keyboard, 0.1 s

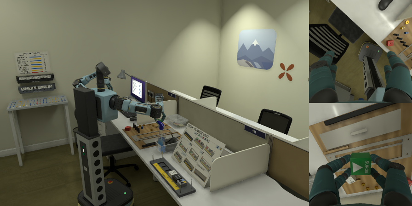R 29 755 1989, 1 100 0, -98 1 -19, 38, tips 18 -27 130, 19 28 131, -19 28 131, -19 -27 131. L -499 545 2279, 0 100 0, 91 0 -42, 112, tips 19 66 131, 19 -66 131, -19 -66 131, -19 66 131. Base. Camera 1672, -1 28 96, 100 2 0

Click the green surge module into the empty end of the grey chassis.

R> d5 r24 s15 e7 x15
